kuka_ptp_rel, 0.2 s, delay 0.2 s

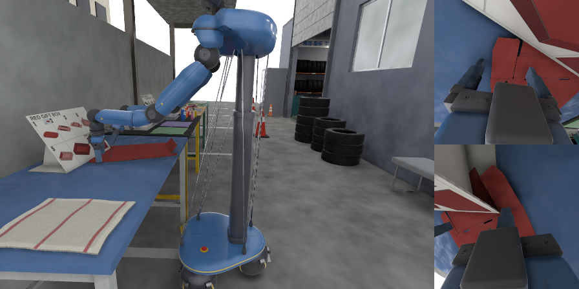R joints 0 36 53 21 -71 -6, 715 -143 838, 33 33 -88, 9 -94 -32, 0. L joints -6 37 55 7 -89 24, 653 128 832, 4 -12 -99, 31 -94 12, 94. Torso joints 681. Base. Camera 9 1308 1232, 1 -97 -26, -100 -2 3

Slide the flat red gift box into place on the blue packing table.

R: PTP_REL {A1 -0.29, A2 0.25, A3 -0.90, A4 -0.01, A5 0.71, A6 0.04}
L: PTP_REL {A1 0.03, A2 1.69, A3 -3.43, A4 0.01, A5 1.73, A6 -0.23}
